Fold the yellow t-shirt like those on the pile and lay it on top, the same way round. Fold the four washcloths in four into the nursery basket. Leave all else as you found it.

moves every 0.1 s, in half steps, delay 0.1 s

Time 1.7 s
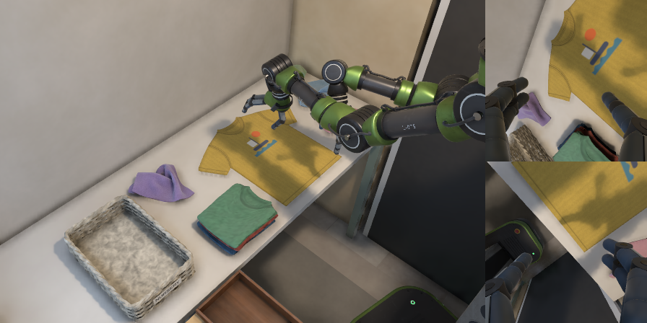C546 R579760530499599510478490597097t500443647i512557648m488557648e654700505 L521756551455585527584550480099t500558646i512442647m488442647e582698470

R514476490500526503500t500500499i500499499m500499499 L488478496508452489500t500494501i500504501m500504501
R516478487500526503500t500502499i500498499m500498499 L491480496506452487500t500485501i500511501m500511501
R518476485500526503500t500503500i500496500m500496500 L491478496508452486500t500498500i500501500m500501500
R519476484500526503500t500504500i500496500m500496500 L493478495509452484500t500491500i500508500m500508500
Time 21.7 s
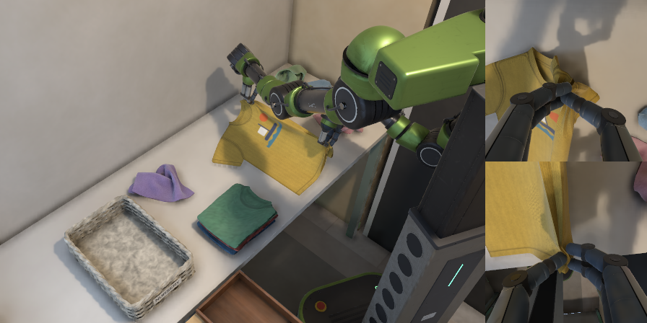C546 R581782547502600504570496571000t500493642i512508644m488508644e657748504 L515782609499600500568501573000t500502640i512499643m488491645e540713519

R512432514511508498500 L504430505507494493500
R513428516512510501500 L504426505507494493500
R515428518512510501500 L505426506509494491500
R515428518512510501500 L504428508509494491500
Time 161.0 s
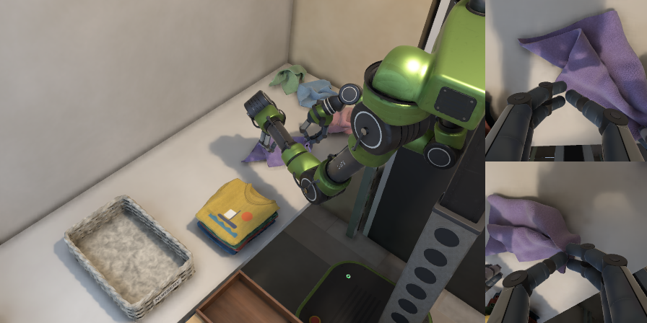C546 R568789558479598499598521503000t500493642i512508644m488507644e663750506 L532789548500600500578500563000t500508644i512492646m488492646e561743463

L507510500500502500500t500507501i500494501m500493500
L510514500m500495500
L510518500t500504500i500496500m500496500
L513520499500502500500
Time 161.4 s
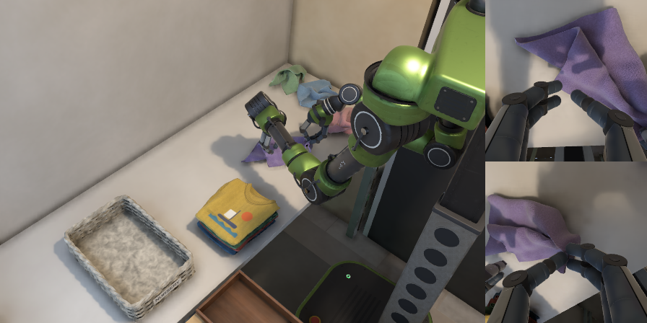C546 R568789558479598499598521503000t500493642i512508644m488507644e663750506 L533790548500600500578500562012t500515645i512486647m488486647e562743463

L513524499t500504501i500496500m500496500
L514524500502502501500
L514526500t500504500i500496500m500496500
L513526502502504501500
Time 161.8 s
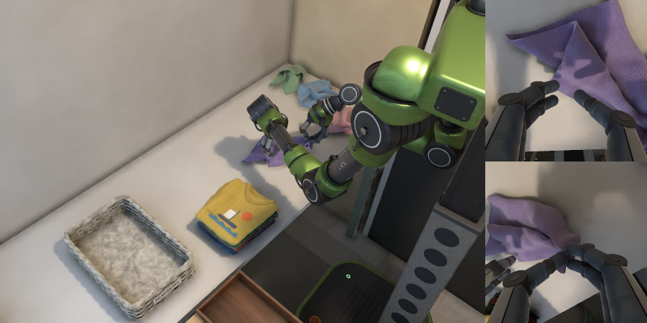C546 R568789558479598499598521503000t500493642i512508644m488507644e663750506 L535794548500600500579500562020t500519646i512482647m488482647e563743463

L512526501t500503500i500497500m500497500
L510524500t500503500i500497500m500497500
L508524499t500503500i500496500m500496500
L507522500t500503500i500496500m500496500
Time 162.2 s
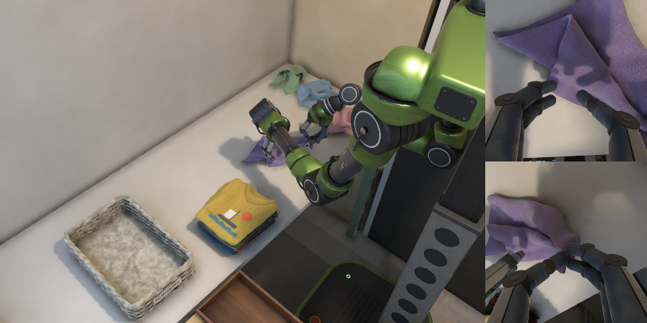C546 R568789558479598499598521503000t500493642i512508644m488507644e663750506 L536797549500600500580500560027t500523646i512479647m488479647e563744462

L506522499
L506520499
L504520498t500501500
L501520498
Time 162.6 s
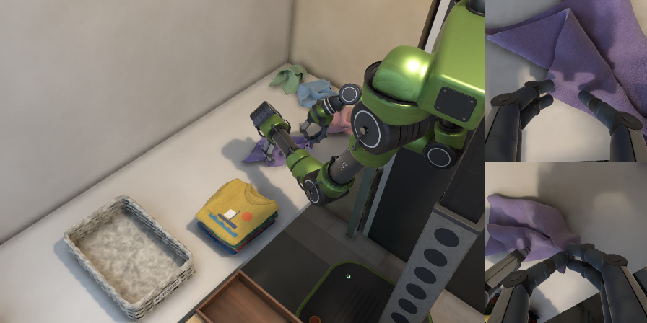C546 R568789558479598499598521503000t500493642i512508644m488507644e663750506 L537801549500600500580500560032t500525646i512475647m488475647e564744462

L501520498
L501518498
L501516498
L501512498
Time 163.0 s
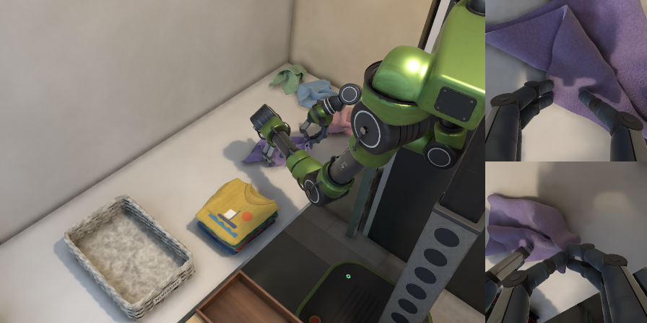C546 R568789558479598499598521503000t500493642i512508644m488507644e663750506 L537804549500600500580500560033t500526646i512475647m488475647e564744462

L501510498
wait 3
Lt500497499i500503499m500502499
L501506498t500493498i500506498m500506498
Lt500490497i500508498m500508498
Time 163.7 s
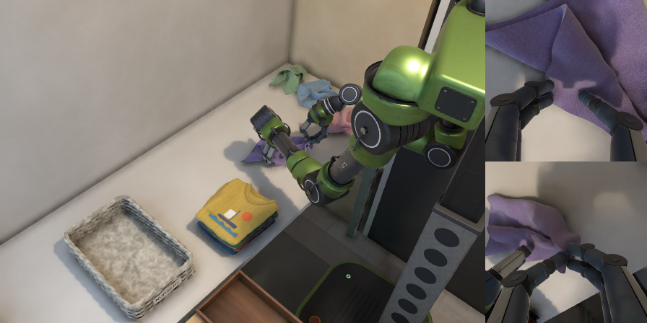C546 R568789558479598499598521503000t500493642i512508644m488507644e663750506 L537804549499600500580500560031t500524645i512476646m488476646e564744462

Lt500490497i500508498m500508498
L503504500t500488496i500510498m500510498
Lt500492498
Lt500494499i500506499m500506499
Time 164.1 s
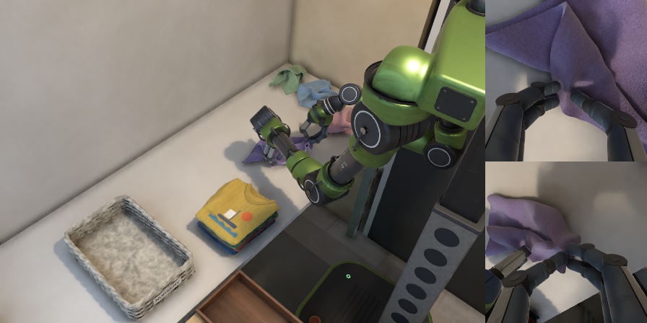C546 R568789558479598499598521503000t500493642i512508644m488507644e663750506 L537805549500600500580500560009t500512641i512486644m488486644e564744462

Lt500499501i500503500m500502500
L502502501i500501501m500501501
L503502502t500502502i500500501m500500501
Lt500500501i500501501m500501501
L504502501
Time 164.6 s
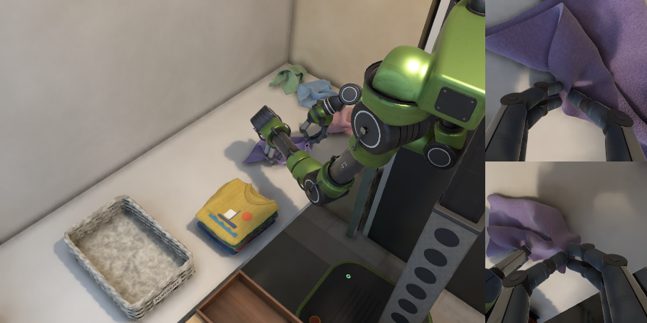C546 R568789558479598499598521503000t500493642i512508644m488507644e663750506 L538805549500600500580500560006t500511643i512488645m488488644e564744462

Lt500500501m500500501
Lt500498500i500503500m500503500
hold
L503504500t500493497i500506498m500506498
L504504501i500506498m500506498
Lt500489495i500510496m500510496
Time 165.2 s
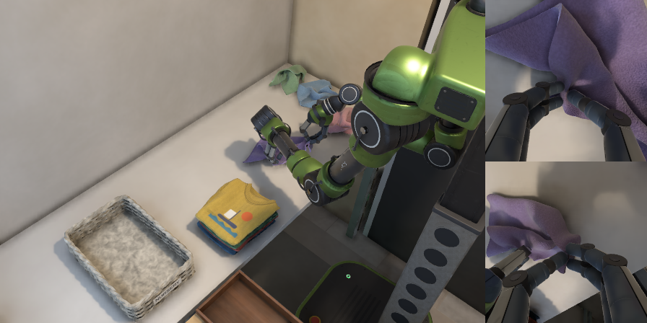C546 R568789558479598499598521503000t500493642i512508644m488507644e663750506 L538805549499600500580500560003t500510643i512490645m488490645e564744462

Lt500488495i500511496m500511496
Lt500481490i500516493m500516493
L504502501t500480489i500517492m500517492
Lt500477486i500520490m500519490
Lt500477486m500520491
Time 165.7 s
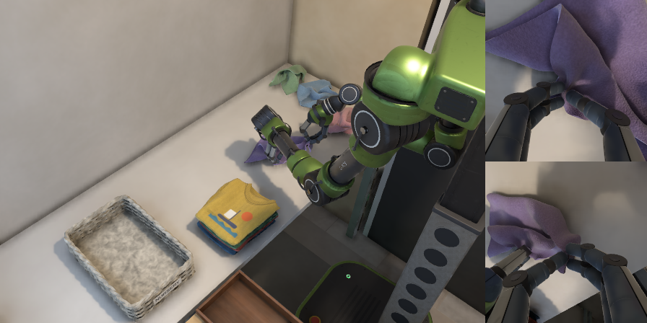C546 R568789558479598499598521503000t500493642i512508644m488507644e663750506 L538805550500600500580500560000t500508642i512490645m488491644e564744462

Lt500477486i500521490
L503502500m500519491
Lm500519490
Lt500476486
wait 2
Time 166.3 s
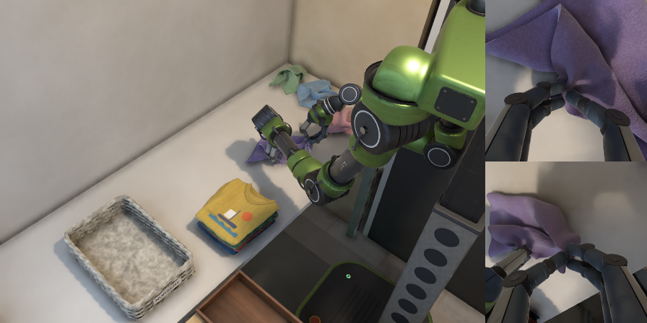C546 R568789558479598499598521503000t500493642i512508644m488507644e663750506 L539805550500600500580500560000t500508642i512491645m488492644e564744462

R497498500 L500498497
R496496502 L497490498500498497500
R491492506500500497500 L492476497500494497500
R487488508 L488462496500490500500
R482484512501500496500 L483448496500486500500i500521489
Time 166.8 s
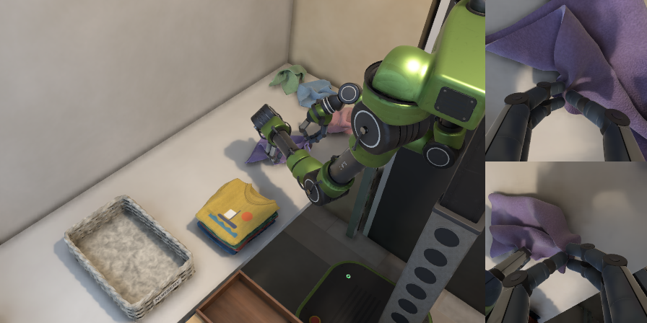C546 R567788559479598499598521503000t500493642i512508644m488507644e663750506 L538803550500600500579500561000t500508642i512491645m488492644e564744462

R481480513 L479438495500482500500m500519490
R476478517501500496500 L477432494500480500500
R475476519 L476428496500480500500
R472474519 L475430497500480500500
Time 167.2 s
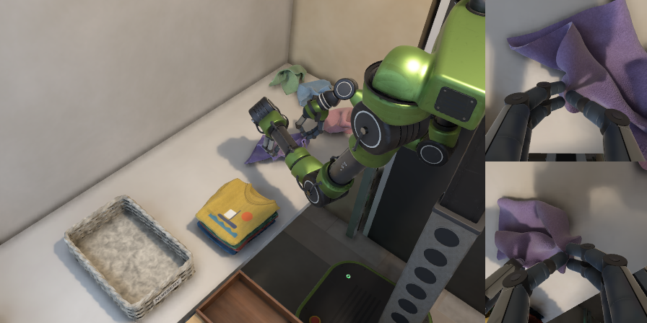C546 R564785561481598499598519503000t500493642i512508644m488507644e659751509 L535794549500600500573500568000t500508642i512491645m488492645e563744462

R472472519 L477432498500480500500
R471470521 L477438501500480500500
R471468521 L476440503500482500500
R467464523 L474442506501482498500
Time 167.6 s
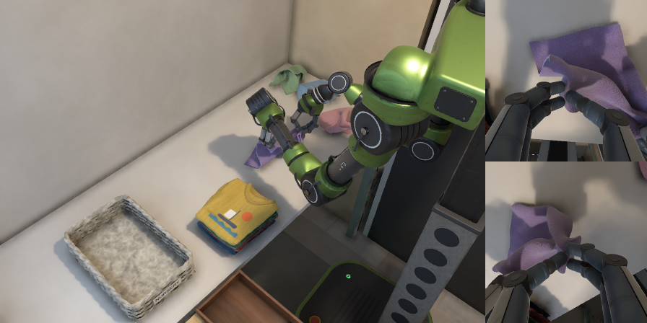C546 R559781564482598499598518503000t500493642i512508644m488507644e653751514 L531784549500600500566500575000t500508642i512491645m488492645e562744462

R464460524 L471444506503482500500
R462454527 L469444510504482498500
R460450528 L469444510504482498500
R459448530 L466444513505482496500
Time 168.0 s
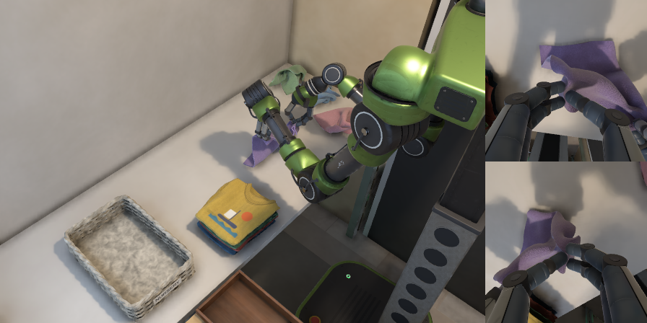C546 R553775568482598499598518503000t500493642i512508644m488507644e647751519 L527775550501600502558498581000t500508642i512491645m488492645e560742464

R457446531 L468446514505480496500
R457446531 L467448516505480496500
R459448530 L469450517507482497500
R461450531 L469452517507484497500
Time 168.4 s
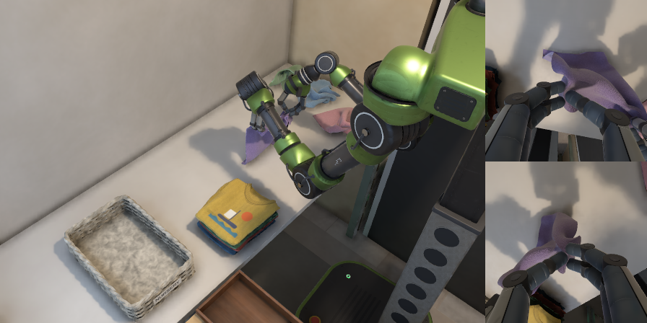C546 R547767573482598499598518503000t500493642i512508644m488507644e638750525 L521767553503600504550495587000t500507642i512491645m488492645e557740467

R462454530 L470454515507484497500
R465456529 L470456518507484497500
R465458529 L472458519507486497500
R465460529 L471460521507486497500
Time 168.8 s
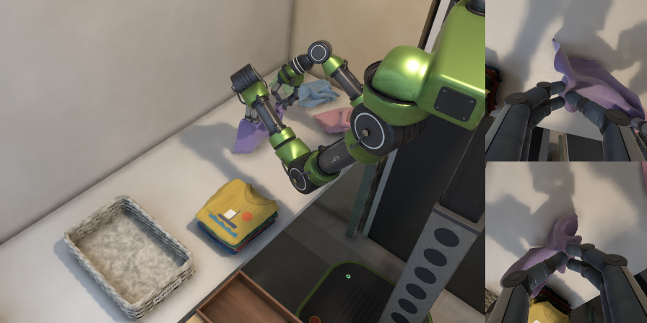C546 R541760578482598499598518503000t500493642i512508644m488507644e630747531 L517760556504600508542491590000t500507642i512491645m488492645e554738469

R464460531 L469460523507486497500
R465460532 L468460524507486497500
R465460532 L468460524507486497500
R467462530 L469462523507486497500
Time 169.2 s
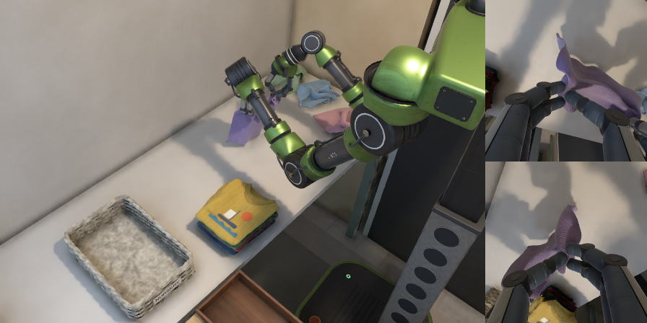C546 R535754583482598499598518503000t500493642i512508644m488507644e623744537 L512754559505599512535488593000t500507642i512491645m488492645e550736472

R468464529 L472466522507486497500
R473468525 L475470519506488499500
R475472522 L477474518506490499500
R481480516 L484480513504492501500
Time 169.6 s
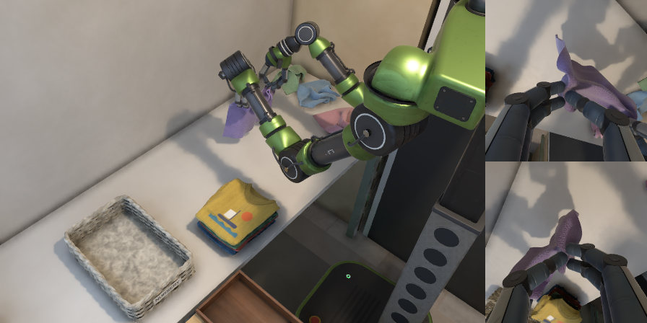C546 R530748587482598499598518503000t500493642i512508644m488507644e617741542 L507749563505599515529484594000t500507642i512491645m488492645e547733475

R488486511 L489486509
R494492505
hold
hold
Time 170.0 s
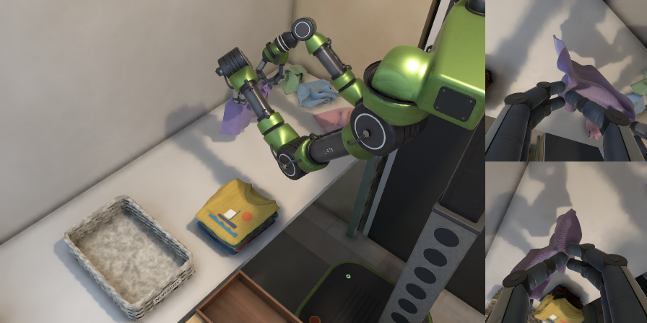C546 R528746589482598499598518503000t500493642i512508644m488507644e614739544 L505746565504599517526483595000t500507642i512491645m488492645e546731476

hold
hold
hold
R501498498
